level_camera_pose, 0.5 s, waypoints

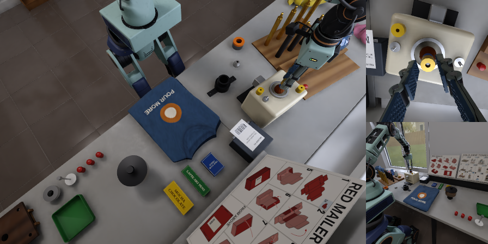R 344 538 358, 0 100 -1, 43 1 90, 33. Base. Camera 759, -4 93 36, 100 4 0
R586635339500600499543501590033 B500500500

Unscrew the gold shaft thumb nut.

R586635340500600499600500494033
